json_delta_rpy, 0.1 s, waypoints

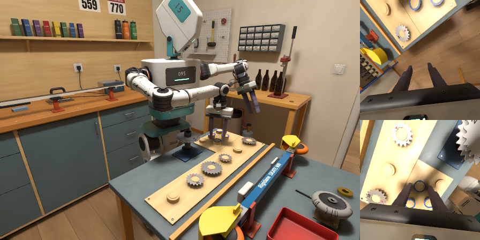R 396 56 34, 0 0 -100, -86 -52 0, 56. L 410 331 132, 43 11 -89, -88 28 -39, 52. Base. Camera 1025 -619 481, -77 53 -36, 57 82 0

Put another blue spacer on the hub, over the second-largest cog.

{"right": {"position": {"x": 0.8, "y": -0.6, "z": -5.1}, "rotation": {"roll": -0.3, "pitch": -0.1, "yaw": -0.1}}, "left": {"position": {"x": -0.4, "y": -0.1, "z": 0.2}}}
